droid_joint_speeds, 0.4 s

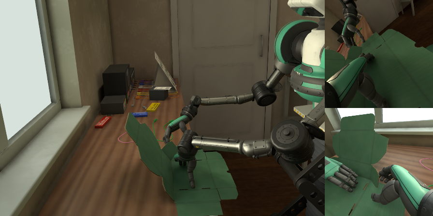R joints 17 32 -14 86 72 -51 4, 531 -186 812, -6 64 -76, 99 10 0, 48, tips 15 16 125, 21 79 125, 4 78 125, -13 78 121, -28 80 109. L joints 49 19 -60 66 80 -60 -61, 494 2 757, 0 -2 -100, -3 100 -2, 96, tips 15 37 106, 21 -130 107, 3 -132 107, -13 -131 105, -31 -125 83. Torso joints 287. Base. Camera 572 1081 1371, 1 -96 -30, -100 0 -5

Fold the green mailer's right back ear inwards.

[-0.13, -0.07, -0.09, 0.38, -0.48, 0.11, 0.58, 0.52, 0.000, 0.000, 0.000, 0.000, 0.000, 0.000, 0.000, 0.000, 0.000, 0.000, 0.000, 0.000, 0.000, 0.000, 0.000, 0.00, 0.00, 0.00, 0.00, 0.00, 0.00, 0.00, 0.00, 0.001, -0.003, 0.000, 0.000, 0.000, 0.000, 0.003, 0.002, 0.000, 0.000, 0.000, 0.000, 0.000, 0.000, 0.000, 0.000, 0.000, 0.000, 0.000]
